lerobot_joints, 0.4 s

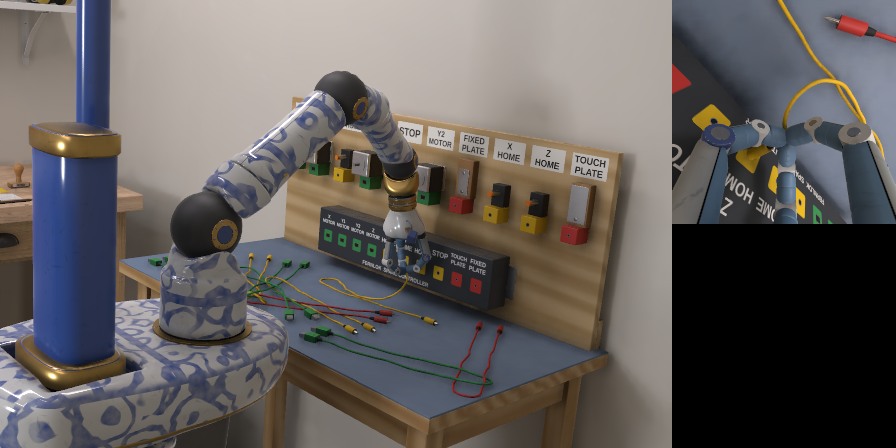R joints 1 48 21 77 -25 49 -88, 654 106 70, 18 -2 -98, -42 90 -10, 0, tips 0 -5 133, 8 5 133, -6 7 135. Torso joints 577. Base. Camera -678 -1105 582, 66 72 -23, 75 -66 7
{"j1.pos": 1.1, "j2.pos": 47.7, "j3.pos": 20.8, "j4.pos": 77.3, "j5.pos": -25.0, "j6.pos": 49.1, "j7.pos": -88.1, "grip.pos": 0, "thumb_x.pos": 0.0, "thumb_y.pos": -4.9, "thumb_z.pos": 133.5, "index_x.pos": 8.3, "index_y.pos": 5.1, "index_z.pos": 132.5, "middle_x.pos": -6.0, "middle_y.pos": 6.6, "middle_z.pos": 134.5, "t1.pos": 577.0, "forward.pos": 0.0, "left.pos": 0.0, "turn_left.pos": 0.0}

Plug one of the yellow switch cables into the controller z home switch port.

{"j1.pos": 0.7, "j2.pos": 50.5, "j3.pos": 20.9, "j4.pos": 72.3, "j5.pos": -24.8, "j6.pos": 51.6, "j7.pos": -89.3, "grip.pos": 22, "thumb_x.pos": 0.0, "thumb_y.pos": 19.2, "thumb_z.pos": 108.4, "index_x.pos": -20.2, "index_y.pos": -11.7, "index_z.pos": 97.4, "middle_x.pos": 25.0, "middle_y.pos": -14.1, "middle_z.pos": 93.2, "t1.pos": 576.9, "forward.pos": -0.4, "left.pos": 0.0, "turn_left.pos": 0.0}
